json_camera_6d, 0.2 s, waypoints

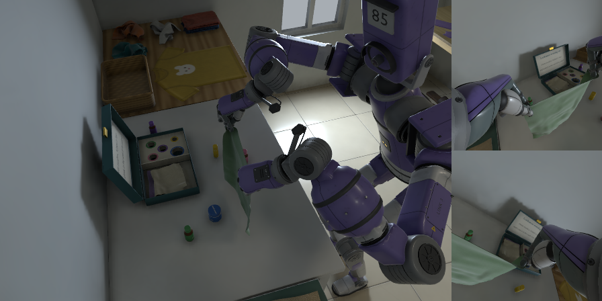R 8 -66 1014, -9 62 78, -100 -6 -7, 0, tips 7 50 121, 19 38 120, 6 46 62, -11 43 56. L 66 84 865, 1 37 93, 99 -10 3, 0, tips 16 -42 126, 16 -55 126, 6 -45 63, -10 -43 56. Base. Camera 971, -5 -69 -72
{"right": {"position": [0.008, -0.066, 1.014], "rotation": [-0.005, 0.785, -0.619, -0.996, -0.060, -0.068], "gripper": 0.000, "thumb": [0.007, 0.050, 0.121], "index": [0.019, 0.038, 0.120], "middle": [0.006, 0.046, 0.062], "ring": [-0.011, 0.043, 0.056]}, "left": {"position": [0.066, 0.084, 0.865], "rotation": [-0.104, -0.923, 0.370, 0.995, -0.099, 0.032], "gripper": 0.000, "thumb": [0.016, -0.042, 0.126], "index": [0.016, -0.055, 0.126], "middle": [0.006, -0.045, 0.063], "ring": [-0.010, -0.043, 0.056]}, "base": [0.000, 0.000, 0.000]}

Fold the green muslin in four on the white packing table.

{"right": {"position": [0.007, -0.065, 1.016], "rotation": [-0.005, 0.784, -0.621, -0.996, -0.060, -0.068], "gripper": 0.000, "thumb": [0.016, 0.059, 0.120], "index": [0.020, 0.034, 0.119], "middle": [0.006, 0.045, 0.063], "ring": [-0.011, 0.043, 0.056]}, "left": {"position": [0.065, 0.087, 0.865], "rotation": [-0.104, -0.923, 0.370, 0.995, -0.099, 0.033], "gripper": 0.000, "thumb": [0.016, -0.063, 0.119], "index": [0.019, -0.037, 0.119], "middle": [0.006, -0.045, 0.063], "ring": [-0.010, -0.043, 0.056]}, "base": [0.000, 0.000, 0.000]}
